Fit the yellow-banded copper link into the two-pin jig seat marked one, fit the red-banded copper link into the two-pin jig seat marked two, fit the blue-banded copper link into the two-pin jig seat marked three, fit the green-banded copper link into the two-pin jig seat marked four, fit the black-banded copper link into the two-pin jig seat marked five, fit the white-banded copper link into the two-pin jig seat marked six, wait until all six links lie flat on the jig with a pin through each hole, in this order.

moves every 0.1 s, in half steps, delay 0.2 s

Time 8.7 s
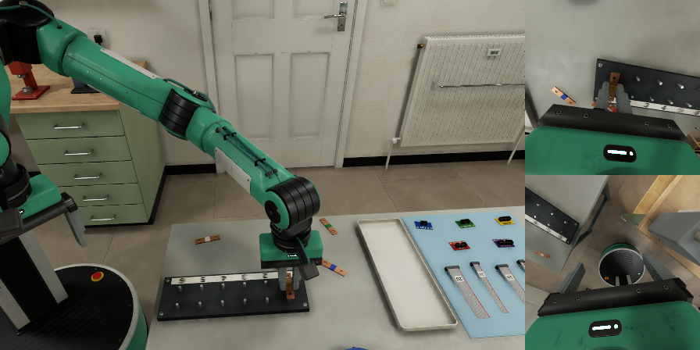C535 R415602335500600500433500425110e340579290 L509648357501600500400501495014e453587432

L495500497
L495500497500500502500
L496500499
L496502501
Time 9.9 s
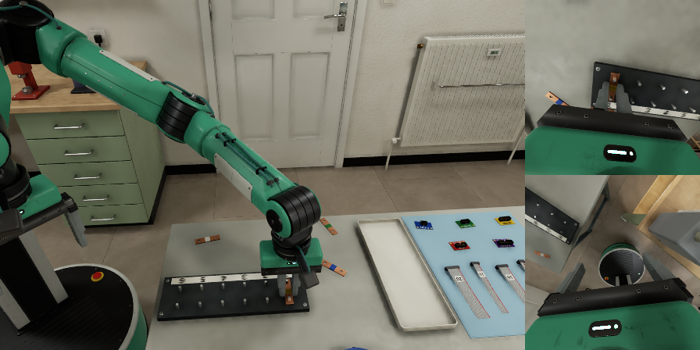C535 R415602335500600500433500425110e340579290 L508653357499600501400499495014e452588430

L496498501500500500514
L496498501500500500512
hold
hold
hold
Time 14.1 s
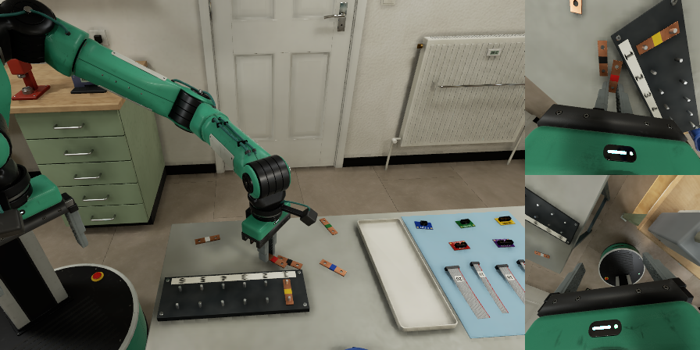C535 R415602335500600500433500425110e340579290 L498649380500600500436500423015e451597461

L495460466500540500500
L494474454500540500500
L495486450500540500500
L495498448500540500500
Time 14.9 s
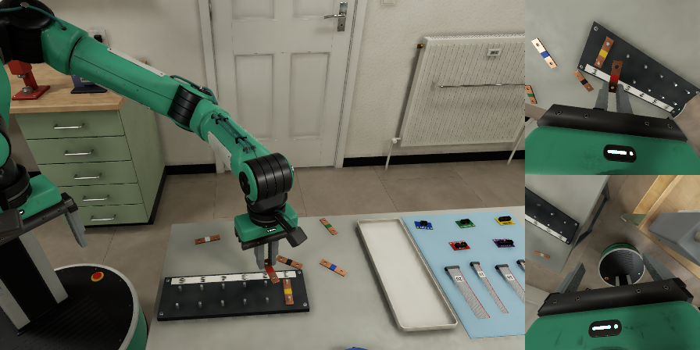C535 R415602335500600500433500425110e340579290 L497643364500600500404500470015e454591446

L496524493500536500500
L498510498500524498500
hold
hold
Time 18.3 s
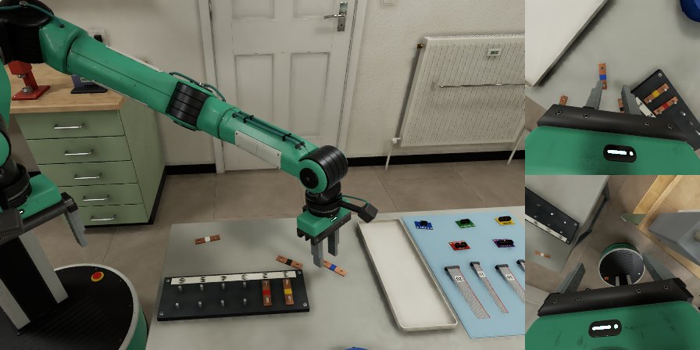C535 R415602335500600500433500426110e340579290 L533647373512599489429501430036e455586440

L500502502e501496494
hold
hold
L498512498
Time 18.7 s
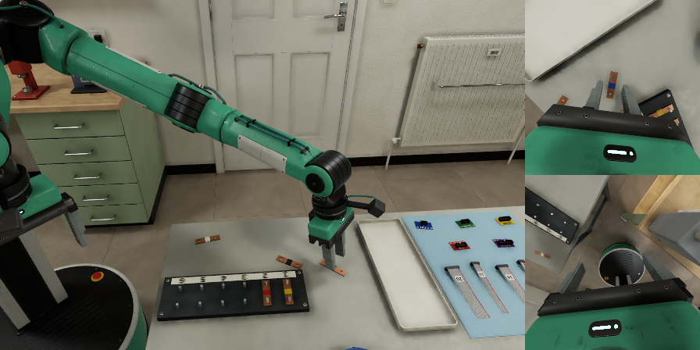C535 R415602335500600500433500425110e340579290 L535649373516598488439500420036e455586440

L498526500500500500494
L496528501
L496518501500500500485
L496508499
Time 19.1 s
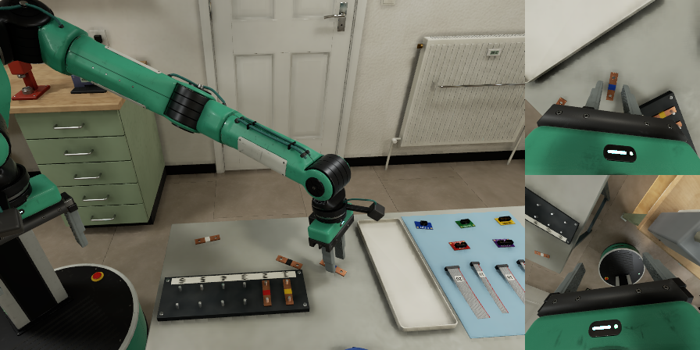C535 R415602335500600500433500426110e340579290 L536653373516598488439500420029e454587438

L496502501
hold
hold
L496500501500500498479
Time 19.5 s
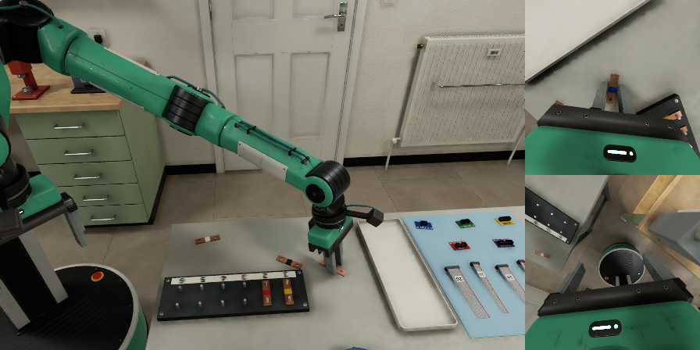C535 R415602335500600500433500425110e340579290 L536655373516598488439500421021e454587437

hold
hold
hold
hold
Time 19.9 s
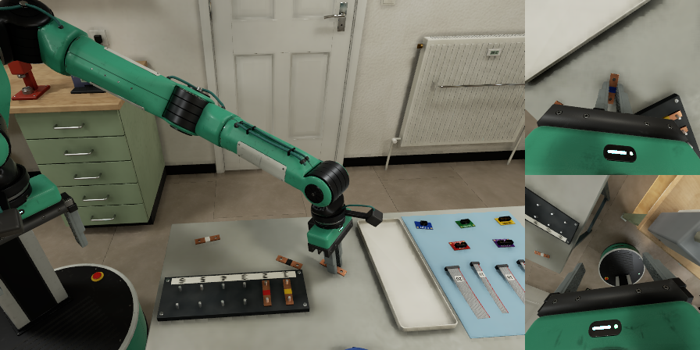C535 R415602335500600500433500426110e340579290 L536655373517598488439500421014e454588438

hold
L494476499500514500500
L485454495500528500500
L458440485500534500500
L427446475500534500500
L407464467500534500500
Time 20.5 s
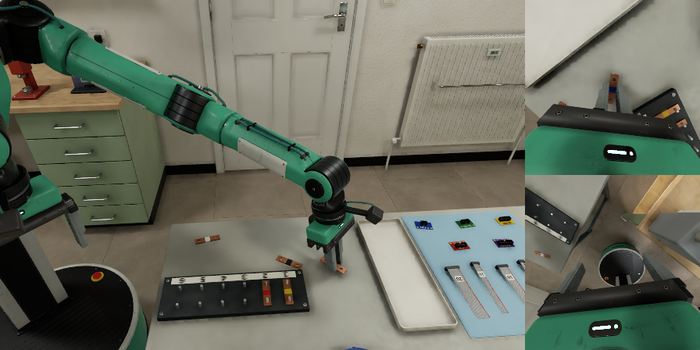C535 R415602335500600500433500425110e340579290 L534650372515598486430500429014e455588443

L400480463500534502500e494518528
L397494461500534502500e494516518
L397498461500534502500
L398500463500534502500
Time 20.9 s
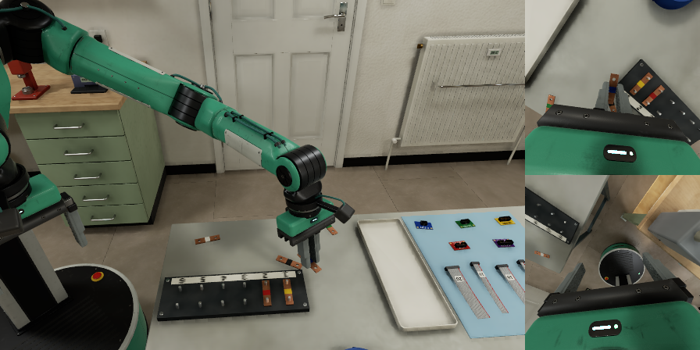C535 R415602335500600500433500426110e340579290 L515643366511598483415501448014e454592451

L400504463500536502500
L411508466498536500500
L425514474500534500500
L449516483500534500500
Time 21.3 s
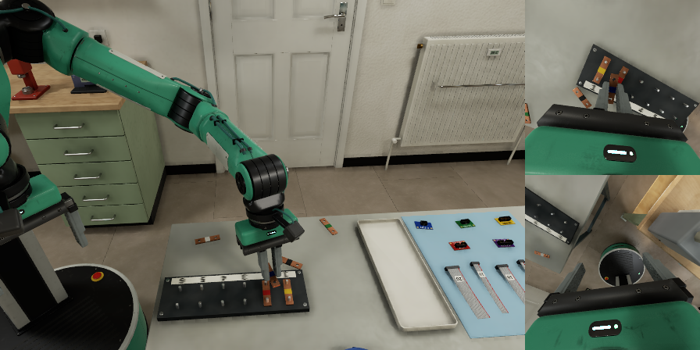C535 R415602335500600500433500425110e340579290 L495644358506598480404500471014e452596453

L471516490500532502500
L489510496500520502500
hold
hold
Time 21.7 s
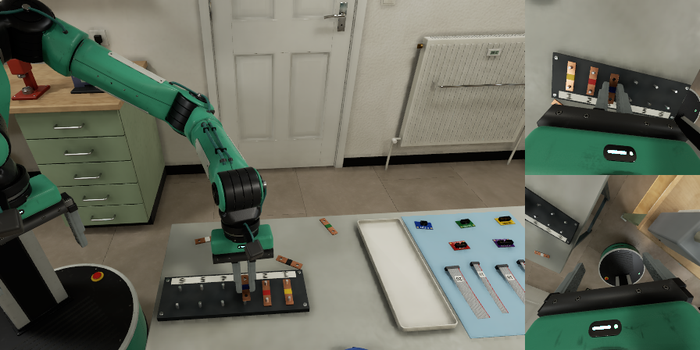C535 R415602335500600500433500425110e340579290 L486648355501598480400500494014e451597452

hold
L496498501
L498502500500498498500
L498504500
L498504500
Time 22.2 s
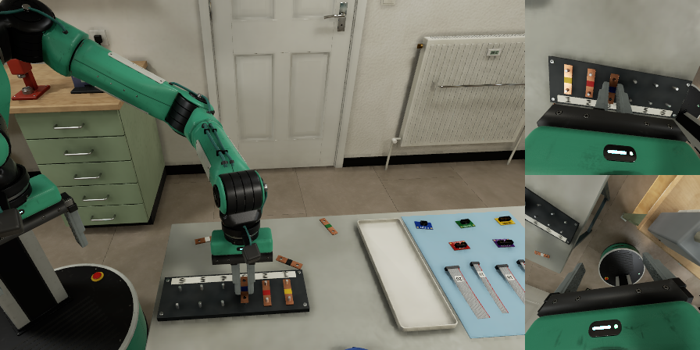C535 R415602335500600500433500426110e340579290 L486648354501598480400500495014e451598452

L498506500
L498510500
L498512500
L498512500
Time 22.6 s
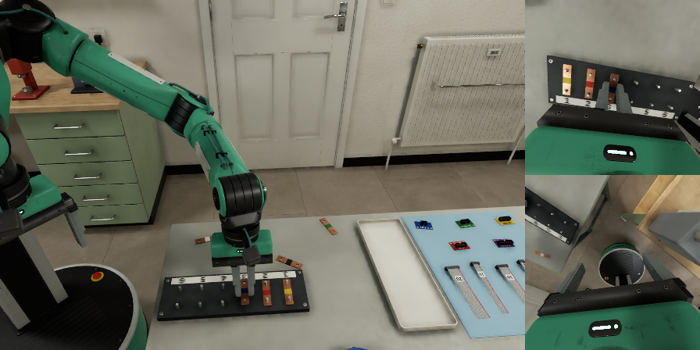C535 R415602335500600500433500426110e340579290 L486650355501598479400500494014e450598452

hold
hold
hold
L498498500500500500514
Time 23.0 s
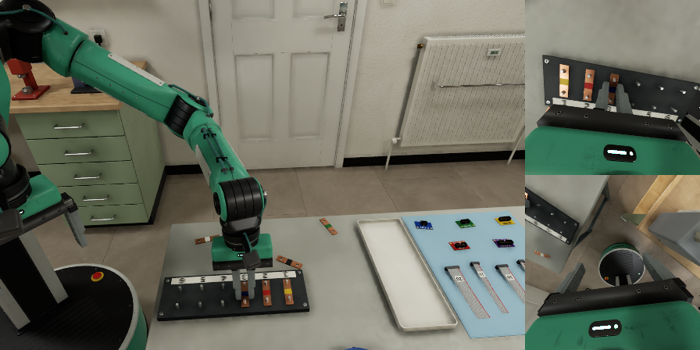C535 R415602335500600500433500426110e340579290 L486652355501598479400500494014e450599452

L498498500500500500512
hold
hold
hold
hold
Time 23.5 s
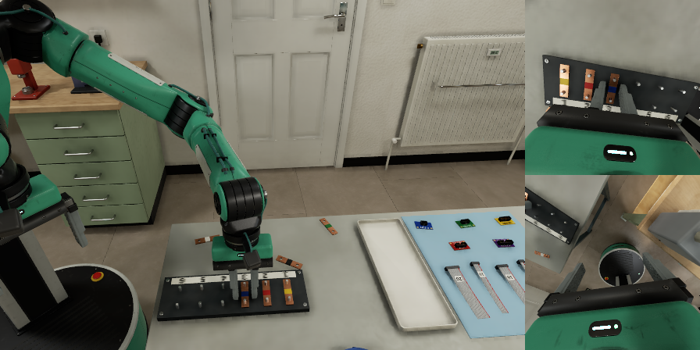C535 R415602335500600500433500425110e340579290 L486652355501598479400500494026e450599452

L500476502502494502510
L506456511506490501500
L535454537506488501500
L562470566507488503500
L580484585507486503500
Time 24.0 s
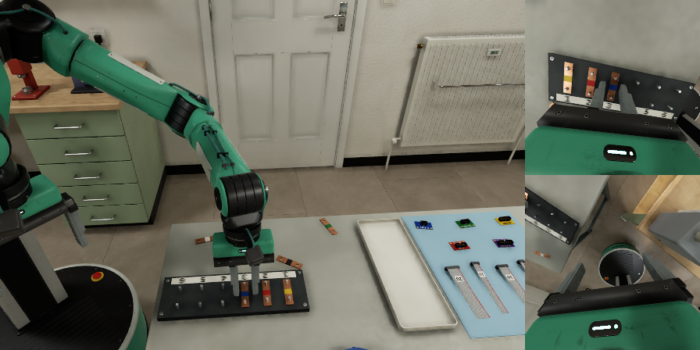C535 R415602335500600500433500425110e340579290 L488647356502598482401500490026e451596453

L580492585508486500500e516472527
L582496584508488500500
L582496582506488501500
L580496583506486501500
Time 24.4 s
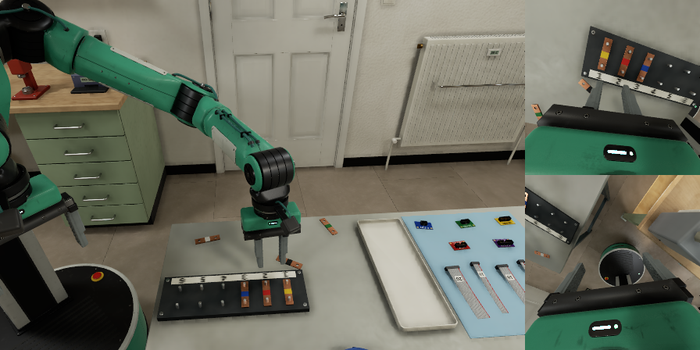C535 R415602335500600500433500426110e340579290 L505644373502599487402499480036e455591460

L580498585508486500500
L580498583508488500500
L577500581506488501500
L569508573506488501500
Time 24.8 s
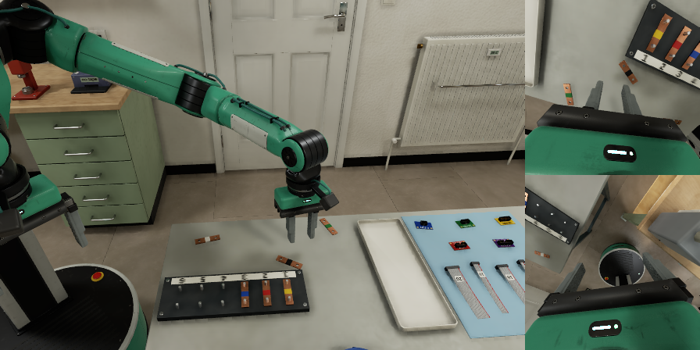C535 R415602335500600500433500426110e340579290 L522644390501600493404499471036e456586462

L557516563508486500500
L536520541508488500500
L517520521508488500500
L504512507
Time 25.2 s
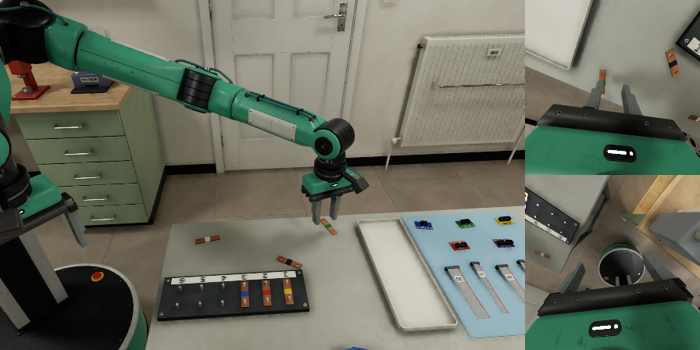C535 R415602335500600500433500425110e340579289 L536647405500600497407499462036e458583457

hold
L496496501
hold
hold
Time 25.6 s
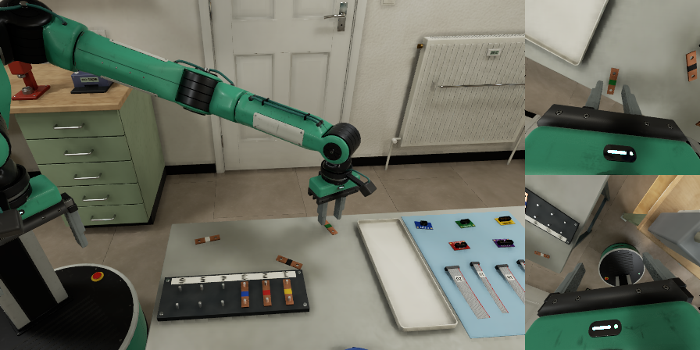C535 R415602335500600500433500426110e340579289 L538650407500600500409500459036e458583455

hold
L495496497
hold
hold
hold
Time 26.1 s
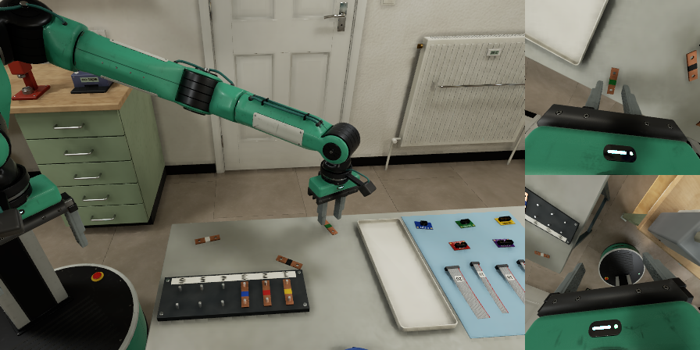C535 R415602335500600500433500426110e340579289 L537650406500600500409500459036e458583455

L496512501
L496526501500500500494
L496526501
L496516501500498500488
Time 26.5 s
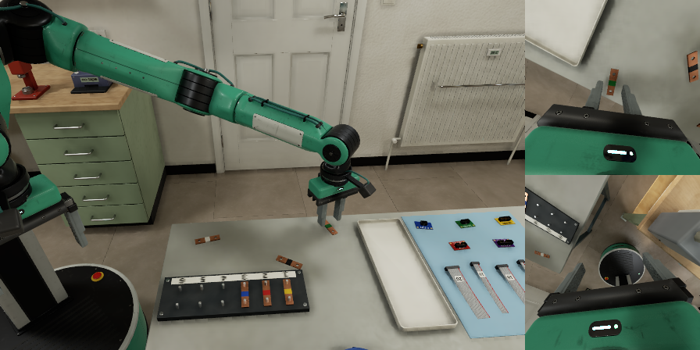C535 R415602335500600500433500426110e340579289 L537653406500600500409500459033e458584454

L496510499
L496504499500500500500
hold
hold
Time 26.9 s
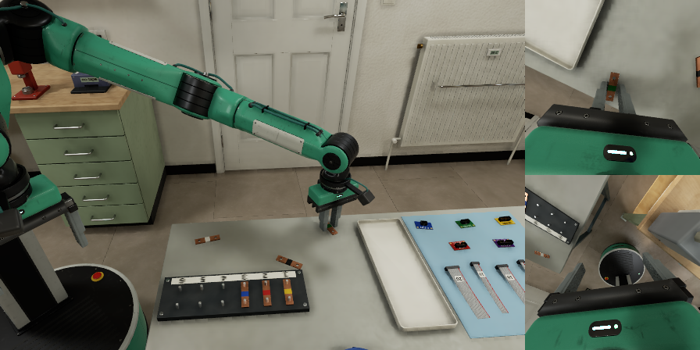C535 R415602335500600500433500425110e340579289 L537656406499600500409500458021e457584452

hold
L496498501500500500479
hold
hold
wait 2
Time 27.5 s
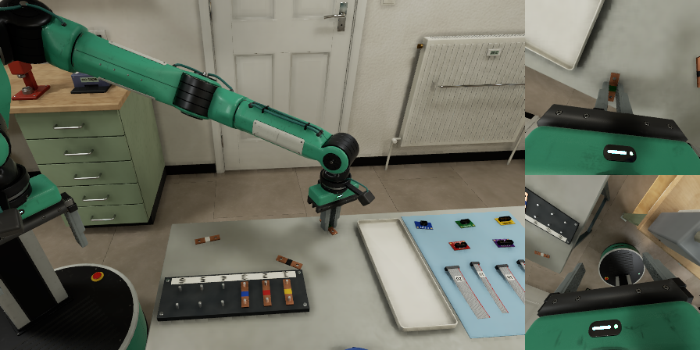C535 R415602335500600500433500425110e340579290 L538656406499600500409500458014e457584451

hold
L491476498500506500500
L486452493500510500500
L463440473500510500500e503492530
L434444449500510500500e501500531
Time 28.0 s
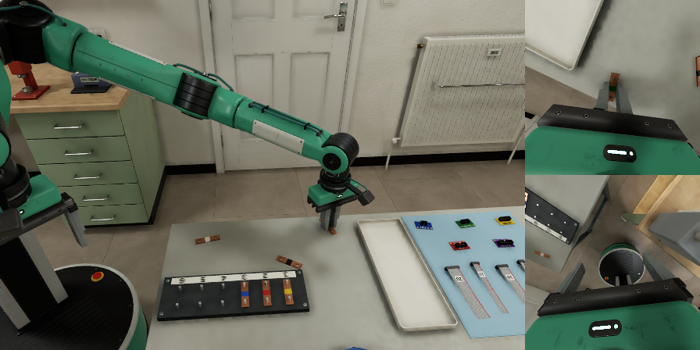C535 R415602335500600500433500426110e340579289 L537653406500600501408500461014e458584454

L414462433500512500500e495512522
L408480428498512500500e495518503
L406494425498512502500
L408498424500512502500
